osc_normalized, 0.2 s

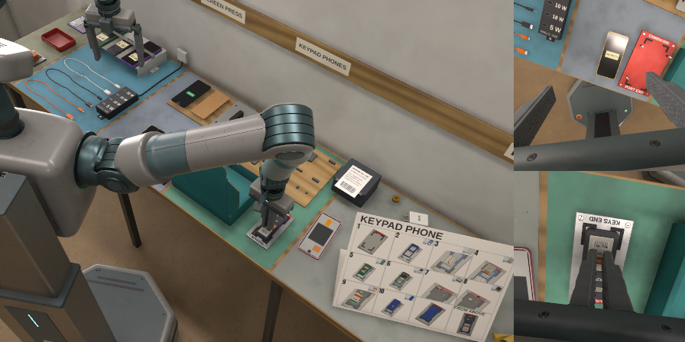R 209 -596 42, 0 0 -100, 48 88 0, 9. L 518 -67 348, 0 0 -100, 0 -100 0, 128. Base. Camera -593 -632 1279, 63 7 -77, 16 -99 5

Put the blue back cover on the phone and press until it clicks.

[0.100, 0.010, 0.088, -0.008, -0.007, 0.000, 0.24, 0.000, 0.000, 0.000, 0.000, 0.000, 0.000, -1.00, 0.000, 0.000, 0.000]
